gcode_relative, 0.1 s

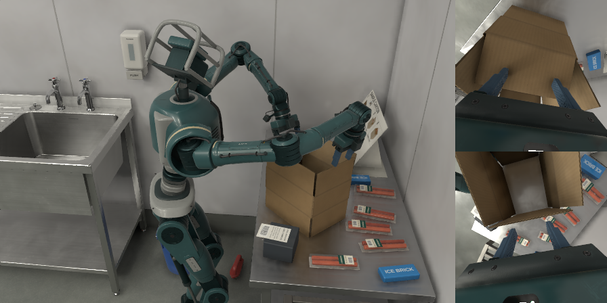R 574 -177 333, -10 20 -97, 87 50 1, 60. L 445 45 268, 23 -39 -89, 86 51 -1, 90. Base. Camera 51 -1460 1174, 8 85 -52, 99 -10 -2

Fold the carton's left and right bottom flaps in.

T1 G91 G1 X-4.1 Y3.4 Z-11.7 A0.4 B0.1 C0.0 S60.2
T2 G91 G1 X-1.8 Y-0.3 Z-1.5 A1.2 B0.7 C0.0 S78.1
